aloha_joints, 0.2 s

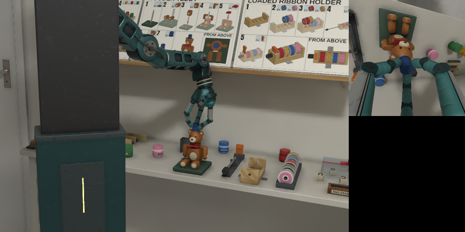R joints 67 43 40 -23 -80 -96, 284 -474 174, 24 16 -96, 80 53 29, 23, tips 0 -21 152, 17 10 152, -17 10 152. Torso joints 832. Base. Camera -1352 99 641, 93 -28 -24, -28 -96 2
[1.164, 0.752, 0.703, -0.403, -1.390, -1.684, 0.16, 0.000, -0.021, 0.152, 0.017, 0.010, 0.152, -0.017, 0.010, 0.152, 0.832, 0.000, 0.000, 0.000]

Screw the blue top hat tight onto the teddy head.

[1.162, 0.755, 0.698, -0.383, -1.580, -1.231, 0.06, 0.000, -0.012, 0.148, 0.008, 0.003, 0.147, -0.009, 0.004, 0.148, 0.832, 0.000, 0.000, 0.000]
